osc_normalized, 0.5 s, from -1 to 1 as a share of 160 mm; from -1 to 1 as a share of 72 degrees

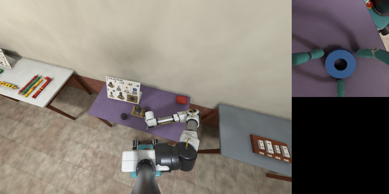R 339 -49 14, 0 0 -100, -21 98 0, 72, tips 0 -42 199, 36 21 199, -36 21 199. Base. Camera 41 -9 1216, 48 -1 -88, -3 -100 0

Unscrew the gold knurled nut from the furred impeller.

[0.002, 0.003, 0.151, 0.001, 0.000, -0.285, 0.30, 0.000, 0.056, 0.000, -0.046, -0.028, 0.000, 0.046, -0.030, 0.000, 0.000, 0.000, 0.000]
